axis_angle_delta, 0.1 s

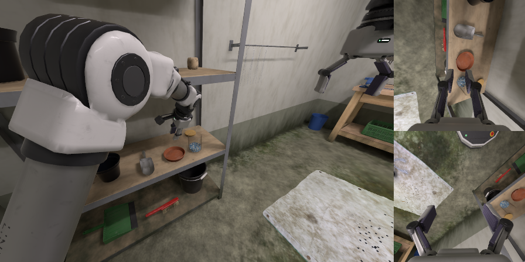R 563 -248 532, 0 0 -100, 0 100 0, 96. L 616 258 300, 21 42 -88, 61 65 46, 26. Camera 142 23 617, 84 23 -50, 26 -97 0

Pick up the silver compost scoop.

right position: 0.1 0.0 -0.1
left position: 0.4 0.6 -0.6; rotation: 0.84 -0.43 -0.33 1.5
